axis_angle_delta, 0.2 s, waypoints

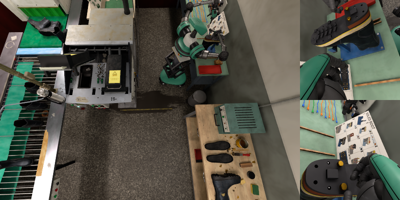R 406 -27 1088, 3 2 -100, 77 64 4, 12, tips 17 28 107, 17 66 108, 7 44 74, -10 40 65, -21 39 59. L 492 241 1125, -1 24 -97, -2 97 24, 71, tips 15 12 123, 15 -104 124, 6 -43 74, -10 -40 66, -21 -39 59. Base. Camera -930 -908 2448, 11 25 -96, 93 -38 1

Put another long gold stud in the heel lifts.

right position: 0.8 -3.1 1.2; rotation: -0.06 0.21 -0.98 1.4; gripper: 1.3; thumb: 0.0 -0.1 0.0; index: 0.0 0.1 0.0; middle: 0.0 0.0 0.0; ring: 0.0 -0.1 -0.1; little: 0.0 0.0 0.0
left position: 0.0 0.0 0.0; thumb: 0.0 0.0 0.0; index: 0.1 -0.1 0.0; middle: 0.0 0.0 0.0; ring: 0.0 0.0 0.0; little: 0.0 -0.1 -0.1
base: 0.0 0.0 0.0
